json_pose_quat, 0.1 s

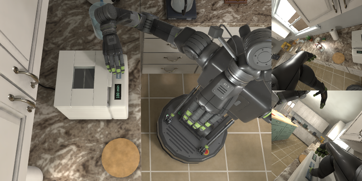R 298 -398 1179, 32 49 -82, 44 69 58, 49, tips 15 14 125, 21 78 126, 4 78 125, -12 80 122, -27 80 109. L 297 -49 1485, 0 0 -100, -100 0 0, 96, tips 15 12 123, 21 -106 124, 4 -106 125, -13 -107 122, -28 -104 102. Camera 562 -39 2166, -23 -23 -95, -71 71 0
{"right": {"position": [0.298, -0.398, 1.179], "rotation": [0.087, 0.269, 0.914, 0.291], "gripper": 0.049, "thumb": [0.015, 0.014, 0.125], "index": [0.021, 0.078, 0.126], "middle": [0.004, 0.078, 0.125], "ring": [-0.012, 0.080, 0.122], "little": [-0.027, 0.080, 0.109]}, "left": {"position": [0.297, -0.049, 1.485], "rotation": [0.001, -0.707, 0.707, 0.000], "gripper": 0.096, "thumb": [0.015, 0.012, 0.123], "index": [0.021, -0.106, 0.124], "middle": [0.004, -0.106, 0.125], "ring": [-0.013, -0.107, 0.122], "little": [-0.028, -0.104, 0.102]}}

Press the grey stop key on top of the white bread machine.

{"right": {"position": [0.298, -0.399, 1.189], "rotation": [0.087, 0.270, 0.913, 0.292], "gripper": 0.039, "thumb": [0.015, 0.017, 0.125], "index": [0.021, 0.076, 0.126], "middle": [0.004, 0.077, 0.125], "ring": [-0.012, 0.073, 0.122], "little": [-0.027, 0.075, 0.109]}, "left": {"rotation": [0.000, -0.707, 0.707, -0.001]}}
